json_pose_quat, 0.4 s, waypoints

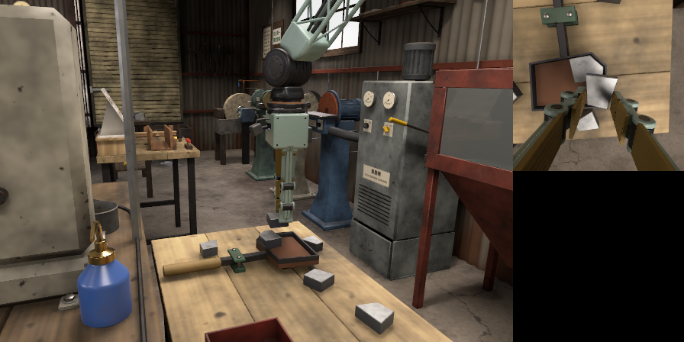R 856 368 103, 0 0 -100, 98 -22 0, 41. Base. Camera 52 735 413, 91 -34 -23, -34 -94 1
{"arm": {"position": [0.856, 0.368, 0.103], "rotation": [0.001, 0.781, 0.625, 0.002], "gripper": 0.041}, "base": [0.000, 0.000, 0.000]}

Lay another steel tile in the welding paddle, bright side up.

{"arm": {"position": [0.844, 0.353, 0.097], "rotation": [-0.003, 0.684, 0.729, -0.001], "gripper": 0.031}}
